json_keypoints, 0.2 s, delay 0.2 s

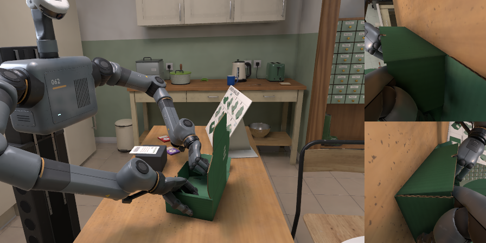R 598 -86 25, 67 -1 -74, 1 100 -1, 3, tips 14 37 122, 24 56 124, 6 57 123, -13 57 121. L 610 135 31, 81 3 -58, 4 99 11, 2, tips 15 -31 124, 24 -50 125, 6 -50 124, -13 -48 119. Base. Camera 834 -729 522, -35 89 -30, 93 36 -3
{"right": {"points": [516.9, -84.8, 113.3, 597.5, -97.6, 24.6, 597.7, -74.5, 24.5], "thumb": [14.3, 36.7, 122.3], "index": [24.3, 55.7, 123.8], "middle": [5.6, 56.9, 123.2], "ring": [-13.5, 57.3, 120.7]}, "left": {"points": [512.6, 131.3, 101.2, 610.6, 146.3, 32.6, 609.8, 124.7, 30.2], "thumb": [14.7, -31.5, 124.0], "index": [23.7, -49.6, 124.6], "middle": [5.6, -49.9, 124.2], "ring": [-12.7, -48.2, 119.3]}, "base": [0.0, 0.0, 0.000]}

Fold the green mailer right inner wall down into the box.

{"right": {"points": [516.7, -87.6, 101.8, 601.2, -97.9, 16.6, 601.1, -77.4, 16.6], "thumb": [22.2, 74.4, 101.4], "index": [22.3, 35.5, 113.3], "middle": [5.6, 48.0, 118.9], "ring": [-13.5, 52.5, 118.8]}, "left": {"points": [507.7, 135.6, 116.3, 608.8, 164.4, 52.6, 606.2, 111.4, 46.9], "thumb": [17.2, -16.1, 122.4], "index": [25.9, -73.6, 123.4], "middle": [5.6, -67.8, 124.2], "ring": [-14.4, -66.3, 120.3]}}
